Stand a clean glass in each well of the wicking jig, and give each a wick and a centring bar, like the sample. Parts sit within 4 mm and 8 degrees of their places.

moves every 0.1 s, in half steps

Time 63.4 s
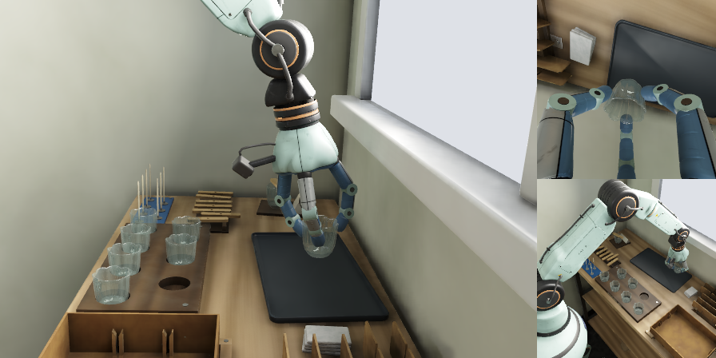C514 R516562435524597496522498598042t500471646i525515646m475514646e435448447

R427502509503558510500i487490494m512494496
R427516507502560508500
R427518507501560506500
R428518508500562504500
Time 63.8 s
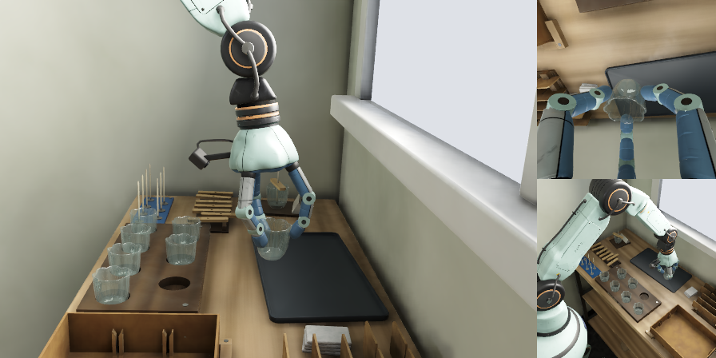C514 R500565436516598489562498579042t500471646i525514646m475515646e430442450

R430518508498560505500
R428518508497560504500
R430518508496560502500
R428518508494562501500
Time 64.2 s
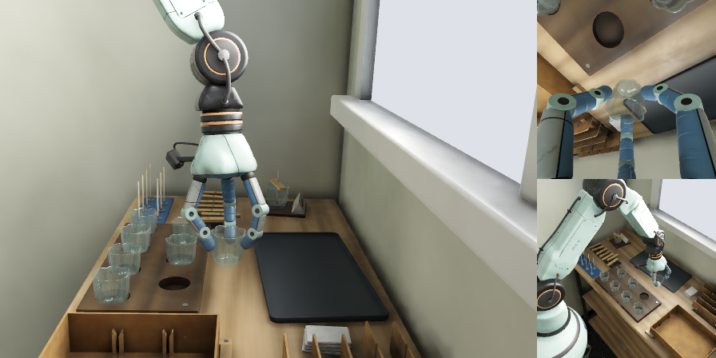C514 R486569438509598483587501549042t500471646i525514646m475515646e427439453

R430518508493560499500
R435516508492556497500
R438516506492552497500
R452512506495542498500
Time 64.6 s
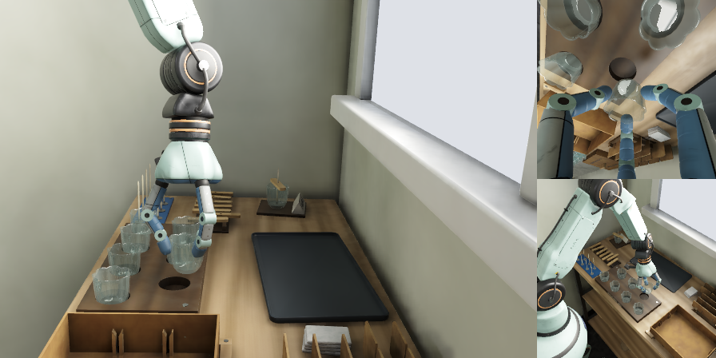C514 R470573439501597474600500505042t500471646i525514646m475515646e426437456

R467508505496530500500
R483504502497516499500
R494502501
hold
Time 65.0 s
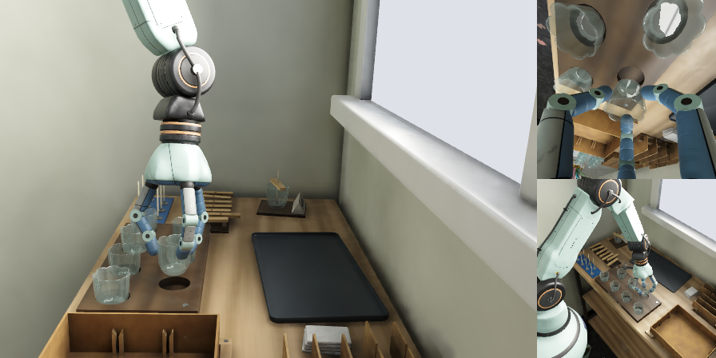C514 R467573439499596473600499495042t500471646i525514646m475515646e425437457

hold
R500514500503500501500
R500528500507500501500
R500530500
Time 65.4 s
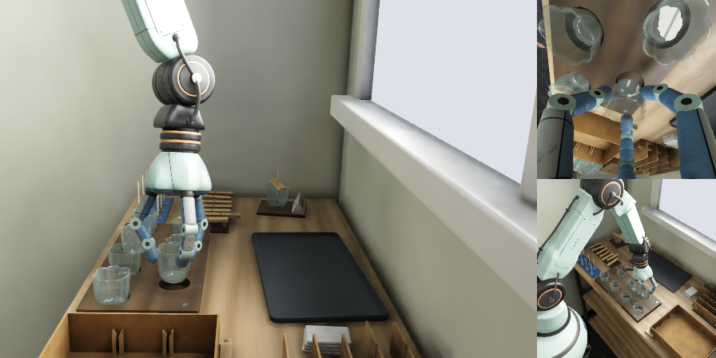C514 R467577440499597476600500495042t500471646i525514646m475515646e427439457

R500526500
R498522501
R500516500
R500508500m511492496
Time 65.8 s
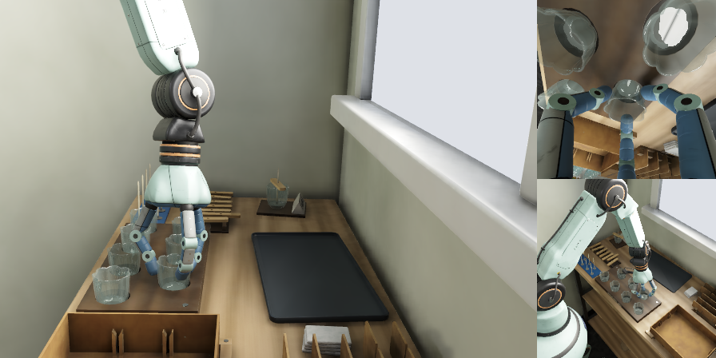C514 R467582440499597476600500495042t500471646i525514646m475515646e430442456

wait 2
R500502500t500506498i493495497m506496498
Rt500501500i500500501m501500500
Rt500498500i502501500m498501500
Rt500496500i504502500m497502500
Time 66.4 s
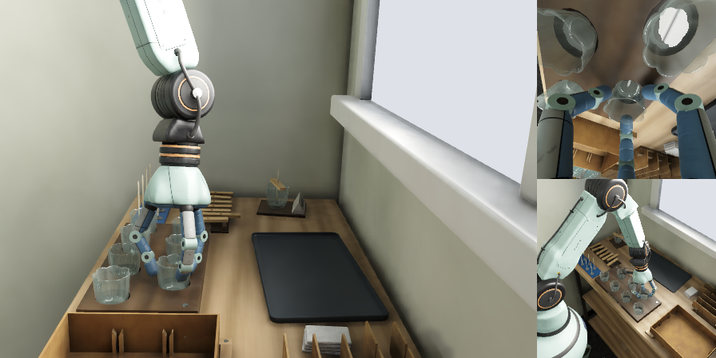C514 R467582440499597476600500495046t500469647i527515647m473515646e431442456

Rt500494500i506503500m495503500
Ri505503500m495503501
Ri503502500m497502501
hold
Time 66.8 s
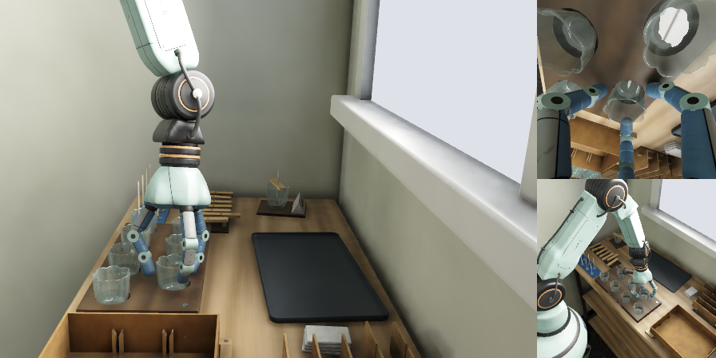C514 R467582440499597476600500495056t500464647i531518647m469518647e431442456

R500488500
R500470500
R500460500
R500460500
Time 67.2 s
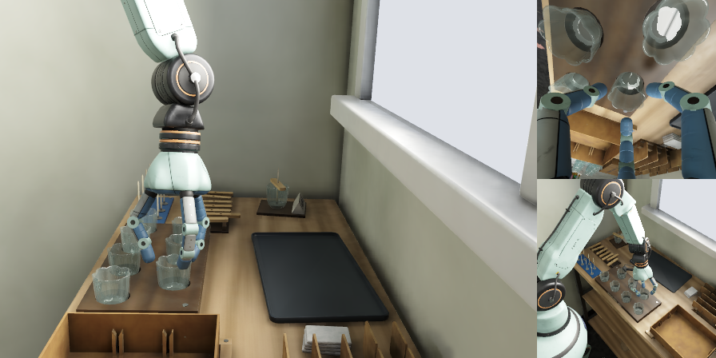C514 R467575440499597476600500495057t500464647i532518647m469518647e427439456

R500472500
R500488500
hold
hold
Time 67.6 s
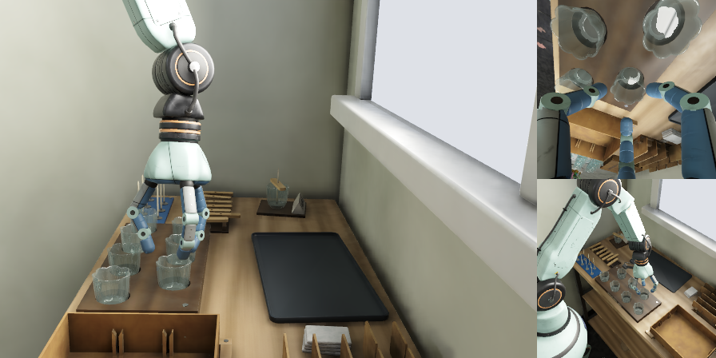C514 R467573440499597476600500495057t500464647i532518647m469518647e425436456

R492488520504490503500t500512500i490494500m511494500
R482476545504480505500
R470478570505468506500t500513500i489494500m511493500
R464486591509458509500t500513500i489494500m511493500
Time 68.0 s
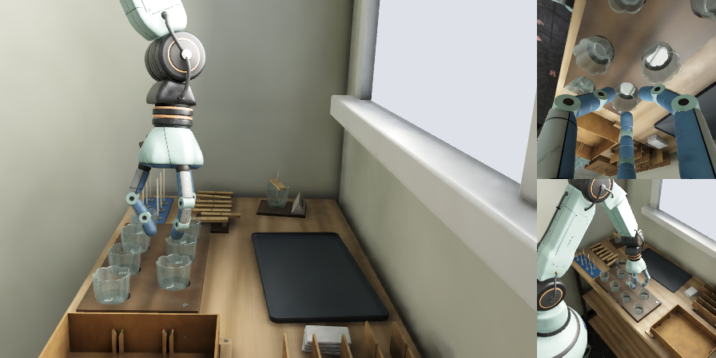C514 R462569451499598479599504513032t500477647i522512647m479512647e420433460

R461490597512454510500t500502499i497499499m503498499
R458490601512452510500t500506498i493496497m508495497
R458490601511452508500t500502499i499499499m502499499
R458490601512452505500t500507499i494496498m507496498
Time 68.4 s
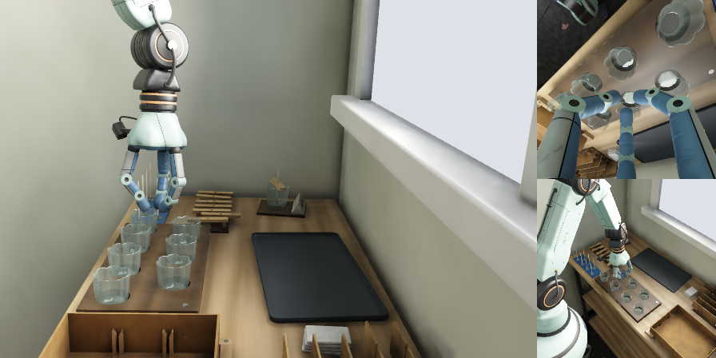C514 R454567473500599486588507547019t500483646i516509645m486508645e414429468

R460492600512452505500t500508497i491494496m509495496
R460492600512452505500t500501501i499499501m501500501
R459490603512452505500t500498501m499501501
R460490600512452505500t500501500i499500500m502499500
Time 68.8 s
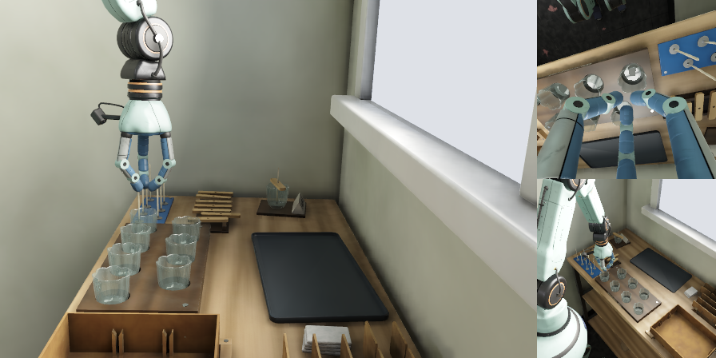C514 R445565495500600493566505575012t500486646i513507645m489507645e409427475

R461490597511452504500t500499500i500501500m500500501
R464492589510456502500t500504499i495497498m505497498
R473494571508466503500t500497502i502501502m496502502
R482496549507478501500
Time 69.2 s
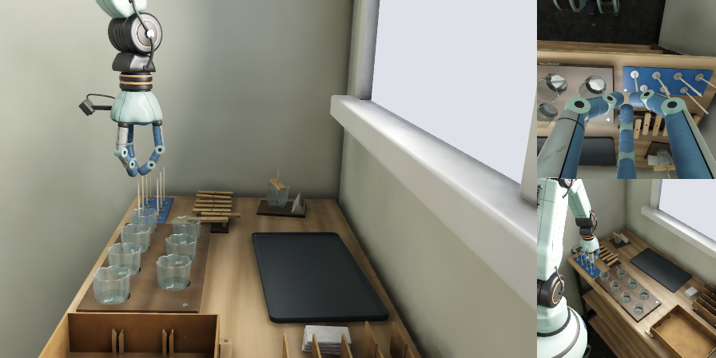C514 R438563512500600498541501591009t500487646i511506645m490506645e405426481

R490498525504488500500
hold
hold
hold
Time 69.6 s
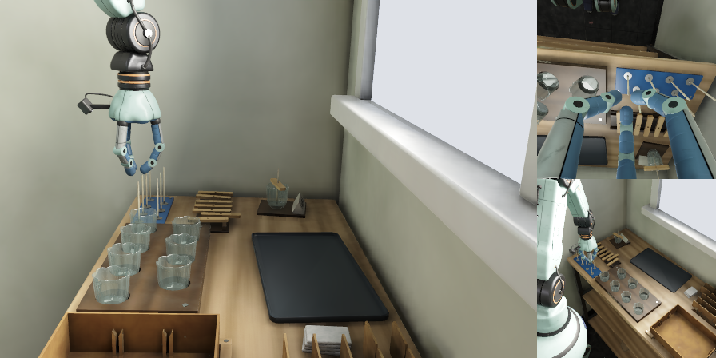C514 R437563514500600500538500592015t500484647i513508646m487507647e404426482

R504514505
R506530508
R505538506
R501540502
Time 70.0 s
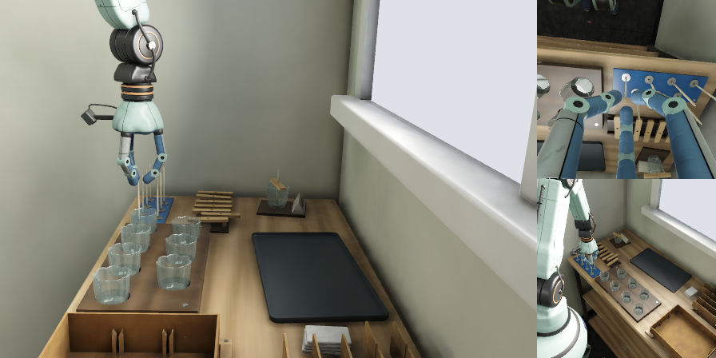C514 R438569515500600500538500592015t500484647i513508646m487508647e408430485

R500536500
R499528498
R500514500
hold
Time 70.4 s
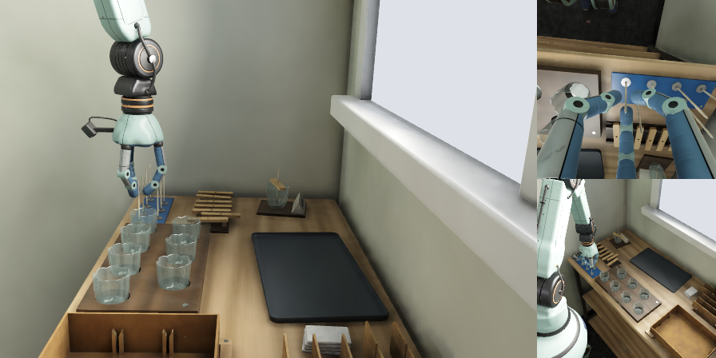C514 R438574515500600500538500592015t500484647i513508646m487508647e412433488

R500500500
hold
Rt500506500i496498500m504498500
hold
Rt500506500i496498500m504497500
Rt500506500i496498500m505497500
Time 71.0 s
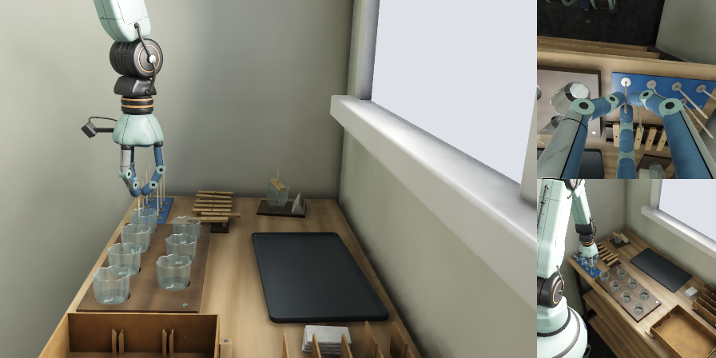C514 R438574515500600500538500592006t500490647i510506646m490506647e412433488

Rt500506500i496498500
Ri496497500m505497500
R500496500t500502499i499499499m502499499
R500474500t500504497i495497496m506497496
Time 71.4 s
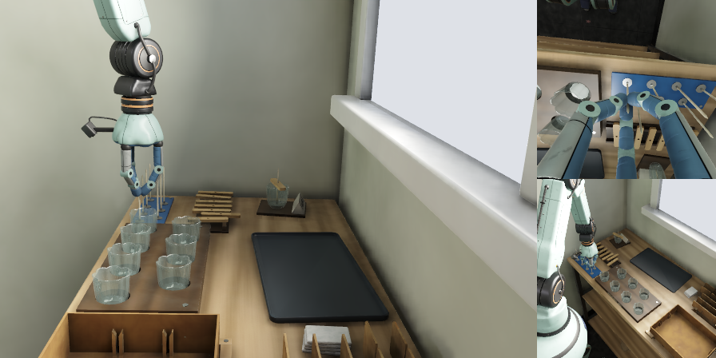C514 R438574515500600500538500592000t500494648i508505647m493504648e411433488

R501446497t500505497i494497496
R502422486500498500500m506497496
R502414468500494500500
R505436437500490500500
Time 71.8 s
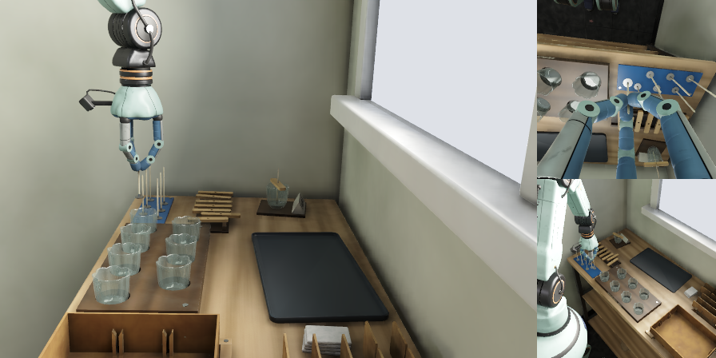C514 R439559512500600500536500593000t500495647i508505646m493504646e402424479

R511468412498488501500
R512492398498486501500
R512502394500484500500
R511506395500484500500
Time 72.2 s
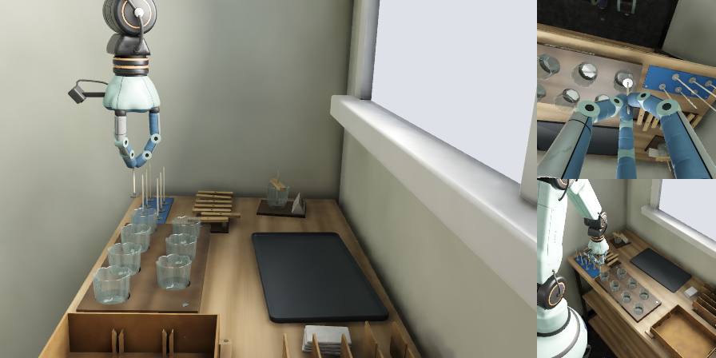C514 R441555491500600501526499596000t500495647i508505646m493504646e397420468

R512506394498486501500
R513508395498486501500
R512508394497484499500
R512508392497484499500
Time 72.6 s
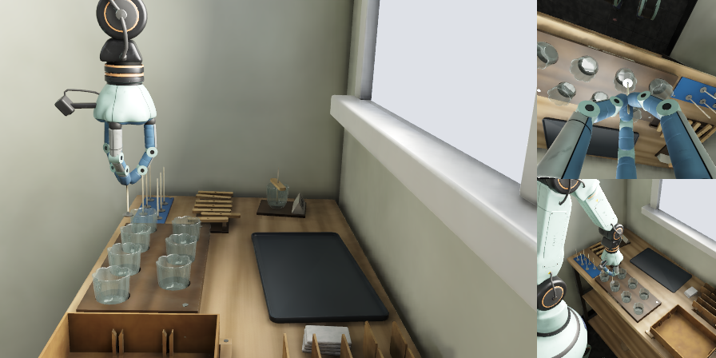C514 R443556468500600501515499599000t500495647i508505646m493504646e398419460

R512506394497484499500
R512506394497484499500
R512508394498486501500
R512508396498486501500
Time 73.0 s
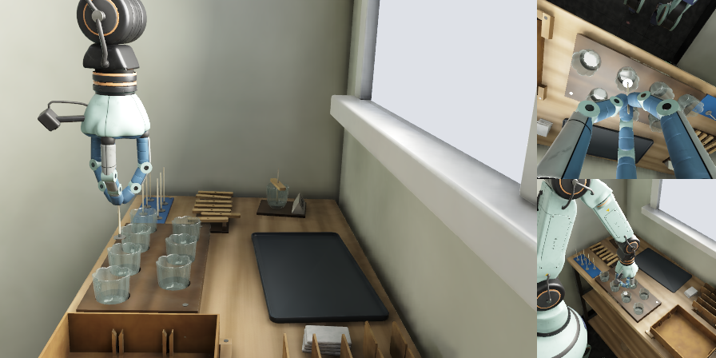C514 R445557445500600501504499600000t500495647i508505646m493504646e400421453

R513506404497486499500
R510506424497490499500
R506504448497492499500i493497497m506498498
R503502474
